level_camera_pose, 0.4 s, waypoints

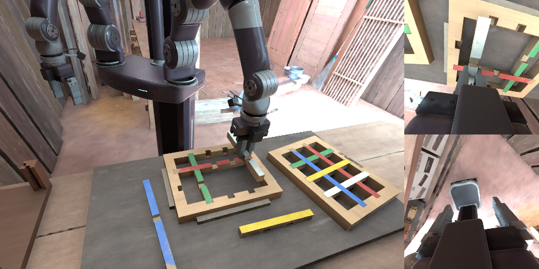R -474 357 698, 0 100 0, -89 0 46, 94. L 145 416 489, -1 100 4, -94 0 -33, 17. Base. Camera 520, 2 58 81, 100 -4 0
R381589424500600500411500546094 L536604372499600504406500467017 B500500500

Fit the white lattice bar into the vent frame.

L532609369498600505405500470000
